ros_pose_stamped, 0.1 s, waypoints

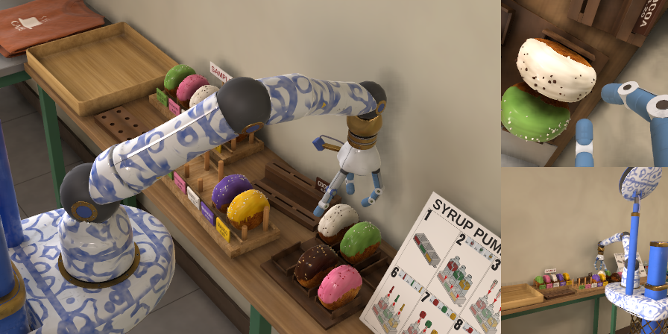R 594 -154 116, 1 0 -100, 100 0 1, 87, tips 0 -101 137, 23 14 146, -23 13 147. Base. Camera -367 -1026 1170, 49 63 -61, 81 -59 3
pose: {position: {x: 0.5940, y: -0.1542, z: 0.1157}, orientation: {x: 0.707, y: 0.707, z: 0.004, w: 0.001}}
gripper: {position: 0.0869}
thumb: {thumb_x: 0.0000, thumb_y: -0.1011, thumb_z: 0.1369}
index: {index_x: 0.0227, index_y: 0.0137, index_z: 0.1464}
middle: {middle_x: -0.0232, middle_y: 0.0132, middle_z: 0.1470}
base: {forward: 0.0000, left: 0.0000, turn_left: 0.000}

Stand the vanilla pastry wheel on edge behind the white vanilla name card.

pose: {position: {x: 0.5950, y: -0.1548, z: 0.0755}, orientation: {x: 0.707, y: 0.707, z: 0.005, w: 0.001}}
thumb: {thumb_x: 0.0000, thumb_y: -0.1012, thumb_z: 0.1369}
index: {index_x: 0.0226, index_y: 0.0137, index_z: 0.1465}
middle: {middle_x: -0.0232, middle_y: 0.0130, middle_z: 0.1470}
base: {forward: 0.0005, left: -0.0005, turn_left: 0.000}
